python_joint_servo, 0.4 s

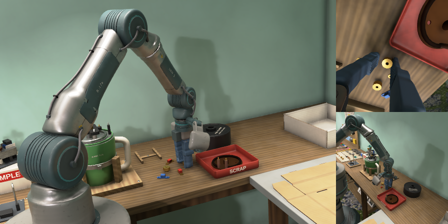R joints 25 45 97 0 38 -153, 552 -244 13, -1 0 -100, -79 -61 1, 32. Torso joints 171. Camera -866 -457 681, 93 17 -31, 15 -98 -10
arm.servo_j([0.437, 0.787, 1.698, 0.000, 0.664, -2.667])
arm.gripper.move(0.032)
torso.move(0.171)

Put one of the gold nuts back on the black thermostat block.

arm.servo_j([0.434, 0.782, 1.706, -0.014, 0.652, -2.653])
arm.gripper.move(0.000)
